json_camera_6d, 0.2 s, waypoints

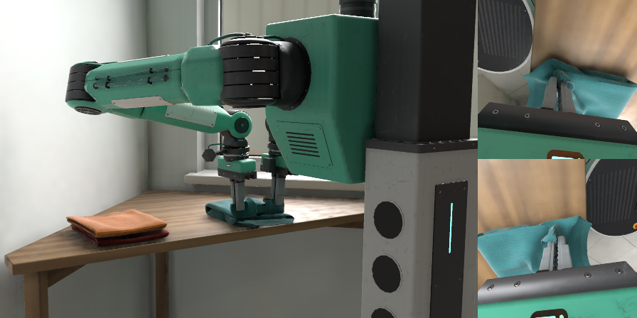R 102 111 1577, -6 100 8, 55 10 -83, 4. L -1 118 1506, 5 99 15, -56 -10 82, 4. Base. Camera 347, 1 -99 -12
{"right": {"position": [0.102, 0.111, 1.577], "rotation": [0.836, 0.011, 0.549, 0.545, 0.098, -0.832], "gripper": 0.004}, "left": {"position": [-0.001, 0.118, 1.506], "rotation": [-0.828, 0.128, -0.546, -0.558, -0.099, 0.824], "gripper": 0.004}, "base": [0.000, 0.000, 0.000]}

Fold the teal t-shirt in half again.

{"right": {"position": [0.104, 0.110, 1.577], "rotation": [0.834, 0.011, 0.552, 0.548, 0.102, -0.830], "gripper": 0.014}, "left": {"position": [0.001, 0.119, 1.505], "rotation": [-0.828, 0.133, -0.544, -0.557, -0.098, 0.824], "gripper": 0.018}, "base": [0.000, 0.000, 0.000]}
